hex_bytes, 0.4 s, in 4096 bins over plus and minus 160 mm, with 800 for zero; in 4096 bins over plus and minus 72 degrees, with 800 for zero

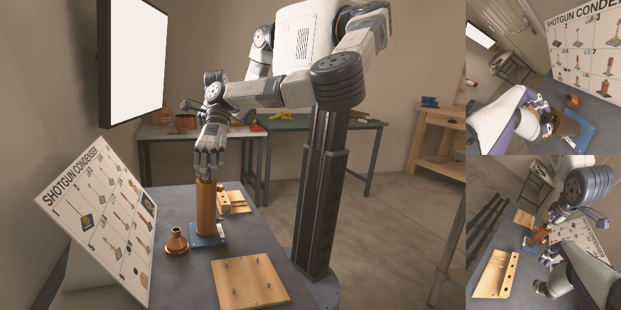R -57 225 866, 0 100 -1, -11 -1 -99, 35, tips 15 21 124, 24 71 125, 7 72 125, -10 40 66, -22 39 60. L -67 266 639, 0 100 0, 21 0 98, 18, tips 15 -26 124, 24 -58 126, 7 -59 125, -9 -40 61, -21 -40 55. Base. Camera 464, 1 31 95, 100 -3 0

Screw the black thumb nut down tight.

800800800800800800A248008008008008008008008008008008008008008008008108128047F47FDD5FFB28047CB7EC80081C7F27F881C7F17FB7FB7DF7F97F57DE800800800
